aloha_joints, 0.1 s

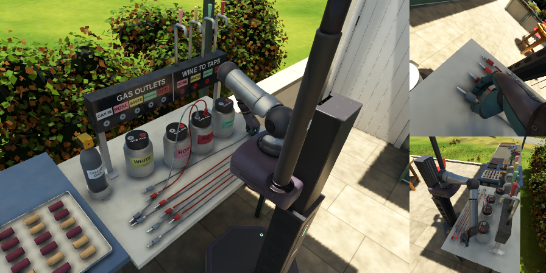R joints 16 85 -41 69 28 57 127, 402 -369 19, 16 -5 -99, -99 -6 -16, 22, tips 15 28 124, 24 65 126, 6 65 125, -10 40 66, -22 39 60. Torso joints 770. Base. Camera -288 766 993, 53 -57 -62, -70 -71 5
[0.271, 1.479, -0.709, 1.213, 0.492, 1.003, 2.221, 0.23, 0.015, 0.028, 0.124, 0.024, 0.065, 0.126, 0.006, 0.065, 0.125, -0.010, 0.040, 0.066, -0.022, 0.039, 0.060, 0.770, 0.000, 0.000, 0.000]

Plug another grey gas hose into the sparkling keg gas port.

[0.276, 1.491, -0.712, 1.189, 0.494, 1.028, 2.245, 0.22, 0.014, 0.028, 0.124, 0.024, 0.065, 0.126, 0.006, 0.065, 0.125, -0.010, 0.040, 0.065, -0.022, 0.039, 0.060, 0.770, 0.000, 0.000, 0.000]
